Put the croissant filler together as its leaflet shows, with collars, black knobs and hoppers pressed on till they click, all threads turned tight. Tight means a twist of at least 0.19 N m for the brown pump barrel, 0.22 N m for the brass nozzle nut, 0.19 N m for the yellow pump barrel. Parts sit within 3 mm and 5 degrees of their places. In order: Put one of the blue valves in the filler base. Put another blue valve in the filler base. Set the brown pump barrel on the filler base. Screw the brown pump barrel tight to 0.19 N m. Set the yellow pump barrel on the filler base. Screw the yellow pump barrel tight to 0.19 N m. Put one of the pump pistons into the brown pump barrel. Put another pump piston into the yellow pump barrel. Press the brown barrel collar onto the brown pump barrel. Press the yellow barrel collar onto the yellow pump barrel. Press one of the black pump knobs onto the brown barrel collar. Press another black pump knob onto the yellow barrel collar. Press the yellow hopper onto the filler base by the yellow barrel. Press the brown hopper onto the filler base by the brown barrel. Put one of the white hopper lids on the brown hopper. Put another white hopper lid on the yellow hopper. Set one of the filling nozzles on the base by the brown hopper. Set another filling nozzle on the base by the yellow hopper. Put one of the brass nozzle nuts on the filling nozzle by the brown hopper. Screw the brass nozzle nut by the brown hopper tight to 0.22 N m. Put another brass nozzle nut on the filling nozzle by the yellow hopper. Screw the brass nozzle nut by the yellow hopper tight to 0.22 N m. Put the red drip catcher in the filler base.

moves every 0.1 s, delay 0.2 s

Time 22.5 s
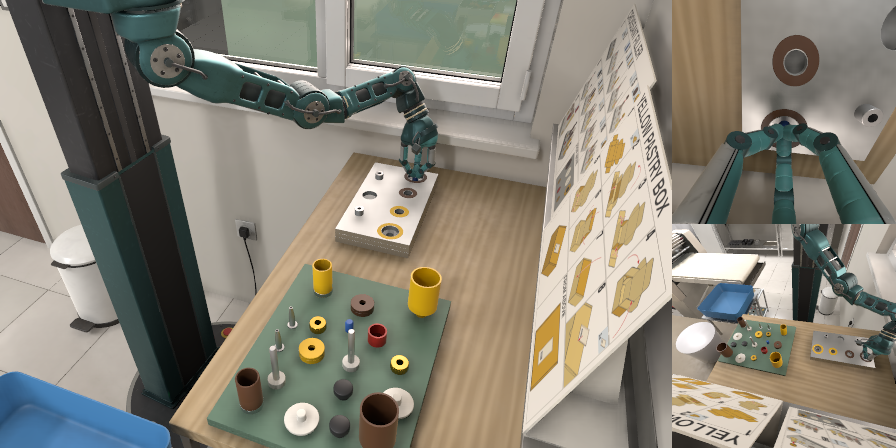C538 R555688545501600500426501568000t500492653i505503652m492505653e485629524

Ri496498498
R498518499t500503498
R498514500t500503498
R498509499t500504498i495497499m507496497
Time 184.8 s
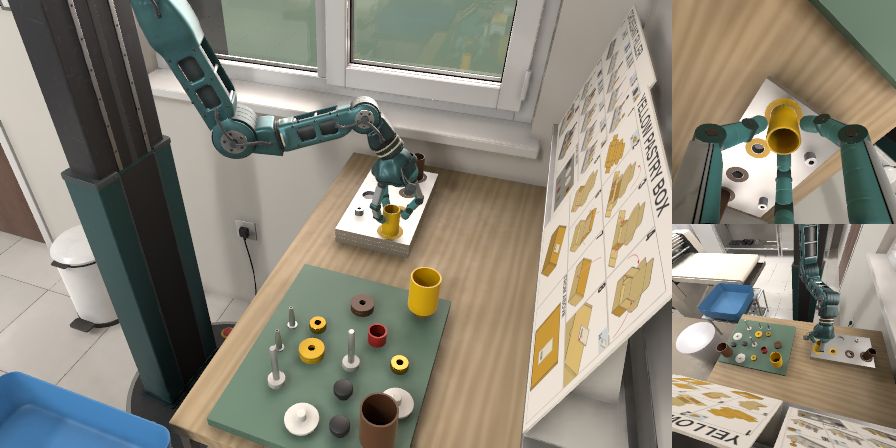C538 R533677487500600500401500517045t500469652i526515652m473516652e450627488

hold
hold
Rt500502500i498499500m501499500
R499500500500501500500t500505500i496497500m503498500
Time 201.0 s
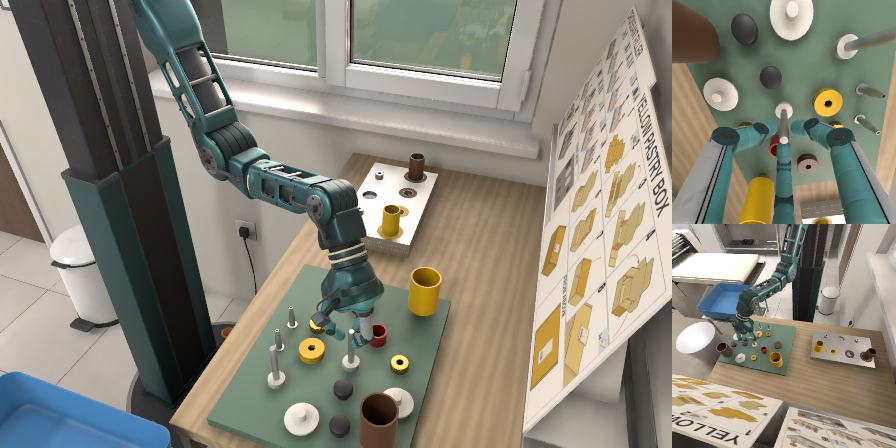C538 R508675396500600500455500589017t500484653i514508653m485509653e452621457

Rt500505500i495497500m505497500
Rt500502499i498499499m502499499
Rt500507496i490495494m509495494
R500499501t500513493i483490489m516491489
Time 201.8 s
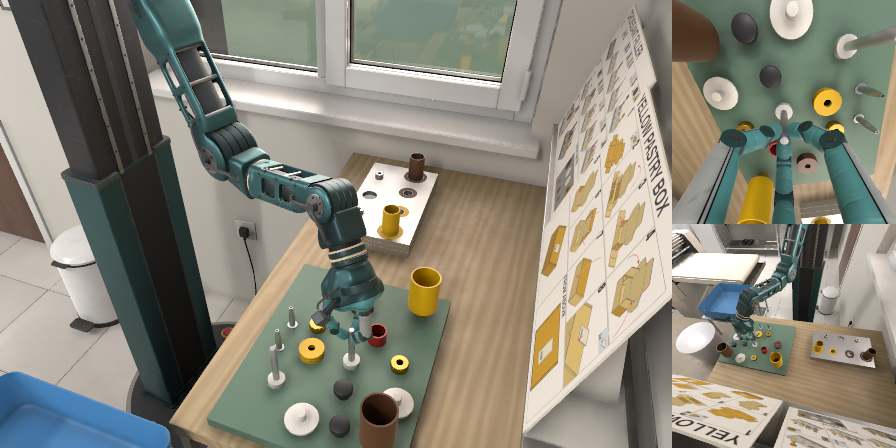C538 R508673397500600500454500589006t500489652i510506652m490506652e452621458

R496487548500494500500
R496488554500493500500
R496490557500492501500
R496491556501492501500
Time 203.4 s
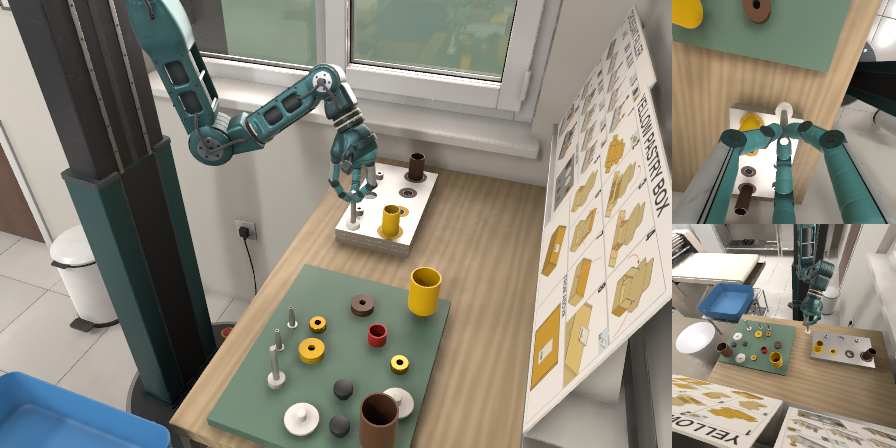C538 R513657482500600499423500563006t500489652i510506652m490506652e442629490

R528491549501492500500
R529492548501493500500
R531492546501493500500
R533492545501493500500
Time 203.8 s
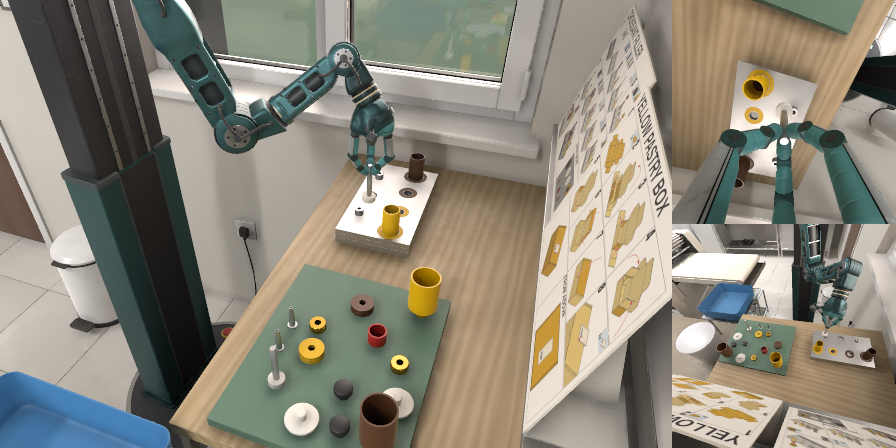C538 R524654503500600500416500554006t500489652i510506652m490506652e454625497

R533492545500493499500
R533492546500493499500
R533492546501493499500
R533493544501493499500
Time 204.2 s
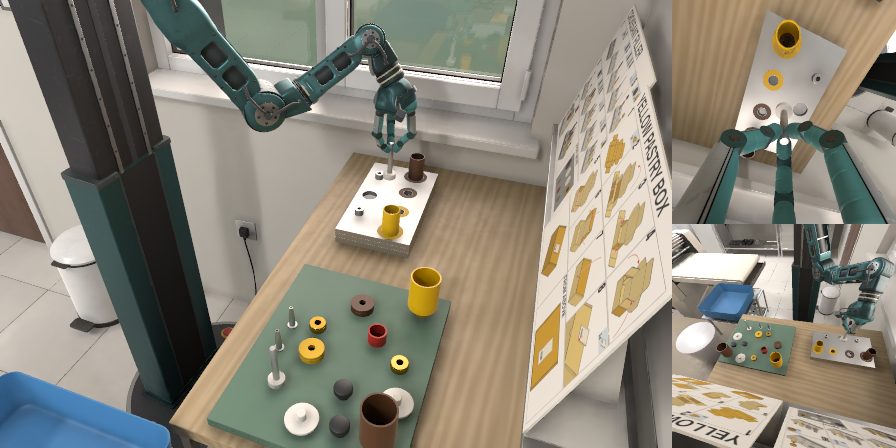C538 R538651522499600499411500546006t500489652i510506652m490506652e467616508

R532496542501494499500
R528500538500494500500
R519505526500496500500
R510509514501498499500
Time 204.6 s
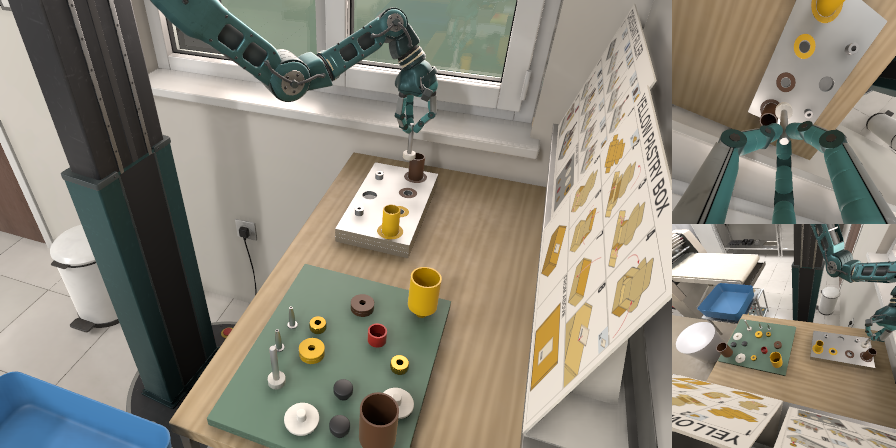C538 R551649540499600500407499537006t500489652i510506652m490506652e479602518

R504508504
hold
hold
hold
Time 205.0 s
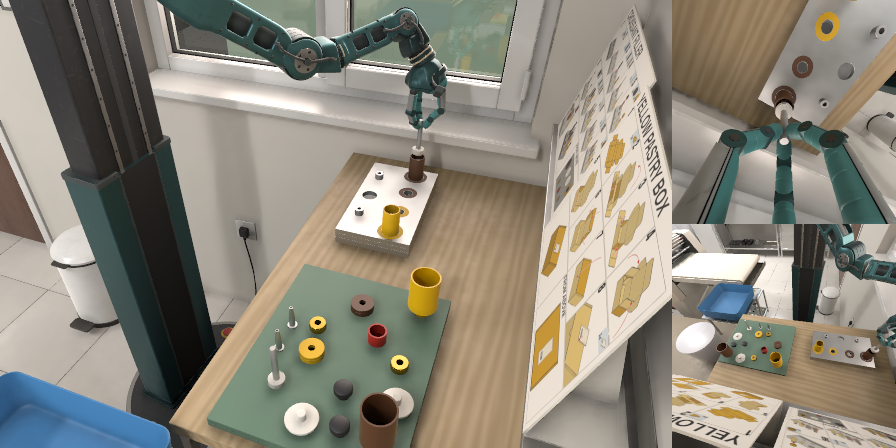C538 R555652546500600500406500534006t500489652i510506652m490506652e481598520

hold
hold
R499502499
R499504498
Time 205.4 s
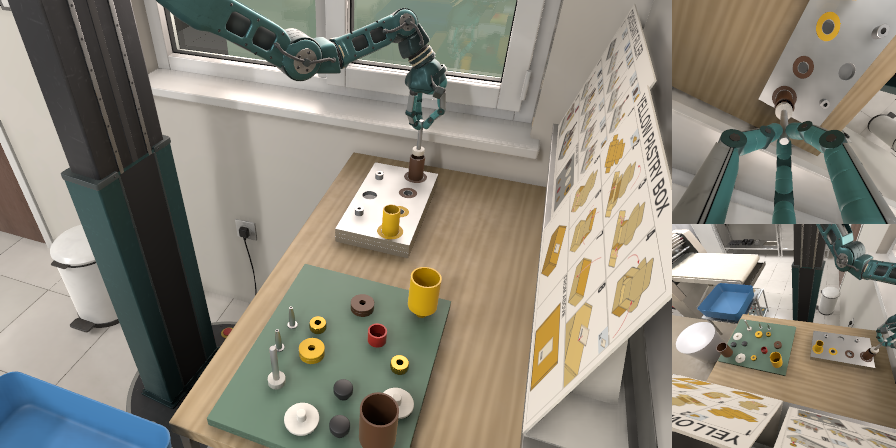C538 R555652545500600500406500534006t500489652i510506652m490506652e481599520

R499506498
R500507499
R500510500
R500513501
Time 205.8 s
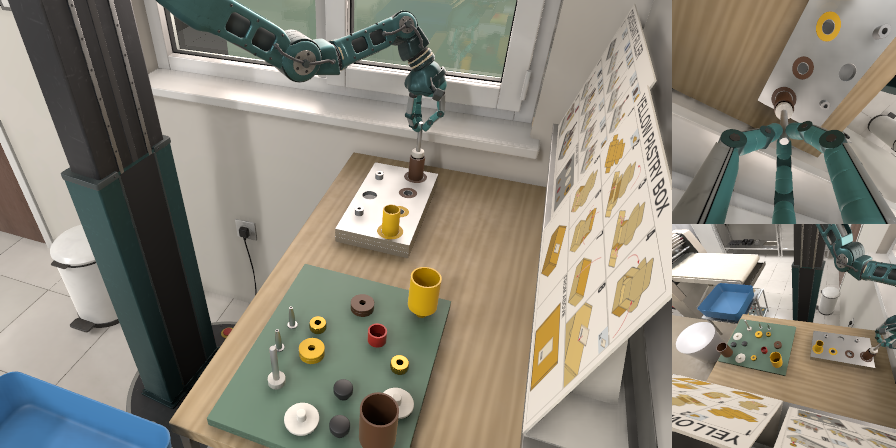C538 R555654545500600500406500534006t500489652i510506652m490506652e481599519

R499518500499500500500
R499523500
R498528499
R499530499
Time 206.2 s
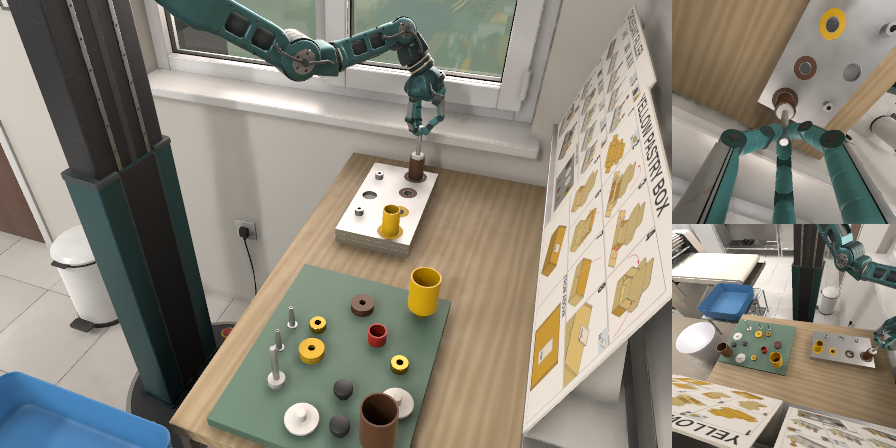C538 R556656545501600500406501534006t500489652i510506652m490506652e481599520

R499529499
R498526499
R497523499
R496520499
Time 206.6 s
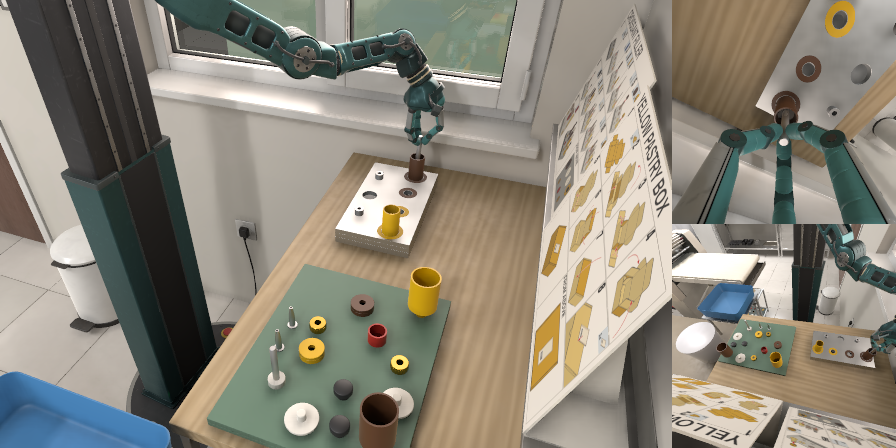C538 R556664545501600500406501534006t500489652i510506652m490506652e482598520

R496517498
R497514498
R498510499
R498505499
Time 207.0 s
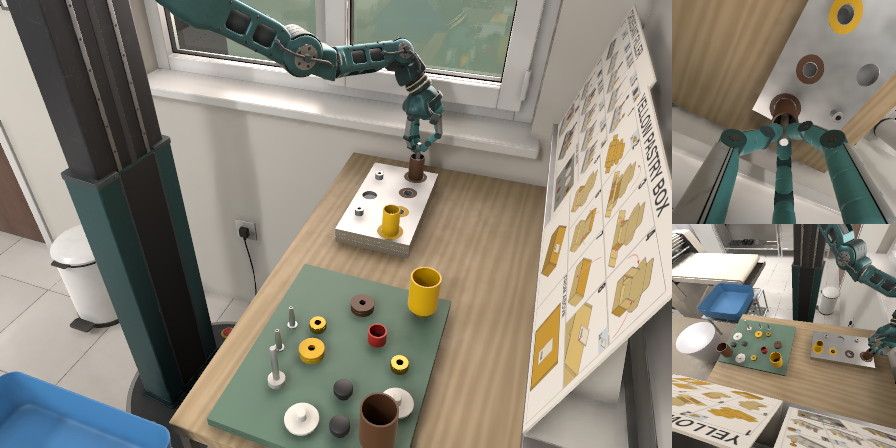C538 R555668545501600500406501534006t500489652i510506652m490506652e482597520

R499503500
R499501500
R499500500
hold
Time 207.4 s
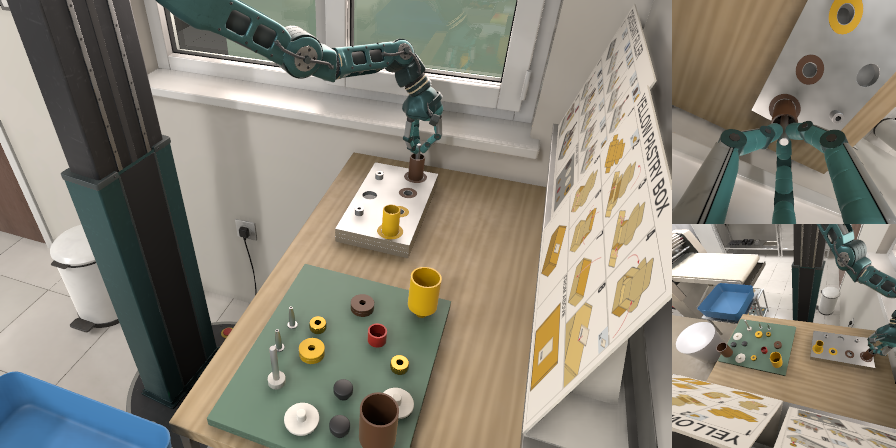C538 R555669545501600500406501534006t500489652i510506652m490506652e482597520

hold
Rt500508496i490494494m510494494
Rt500501500i499500500m501500500
Rt500499500i501500500m499500500
Rt500499500i501501500m499501500
Rt500498499i501501499m499501499
Rt500498499i502501499m498501499
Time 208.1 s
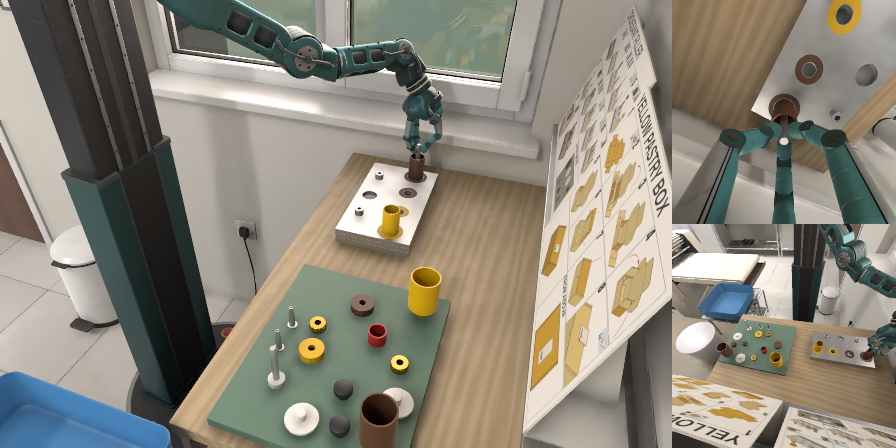C538 R555669545500600500406500534010t500487653i511507652m488507653e482598520

Rt500493500i506503500m494503500
hold
hold
R500488499
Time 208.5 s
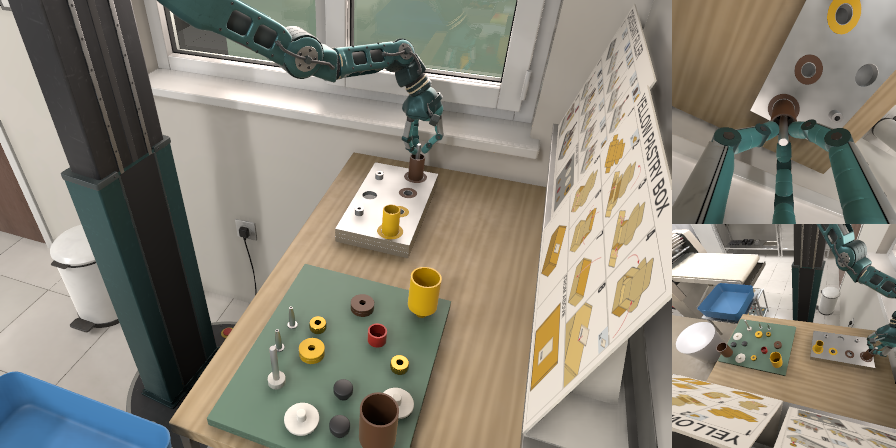C538 R555669545500600500406500534020t500481652i515509652m484509652e482598520

R499477496500501500500
R491477481500504500500
R482485465500507501500
R476494453500508501500
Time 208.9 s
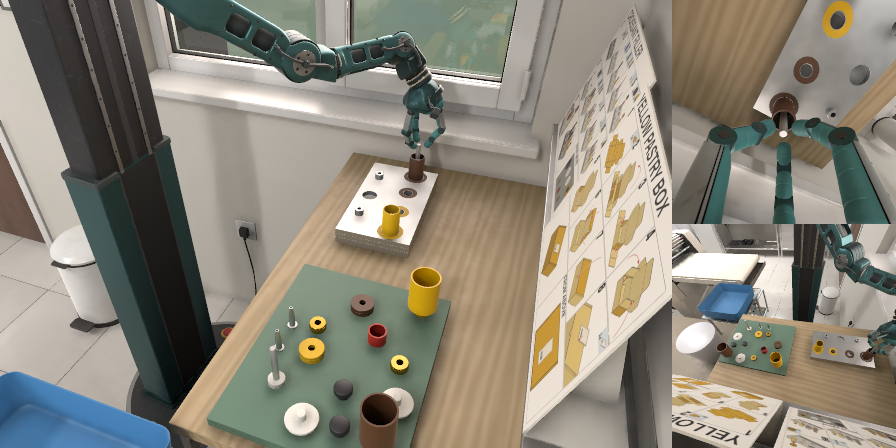C538 R554662542501600500407501537024t500479653i517510652m482510652e479602518

R474499448500509500500
R473502447500509500500
R474502448500510501500
R475502449500510501500
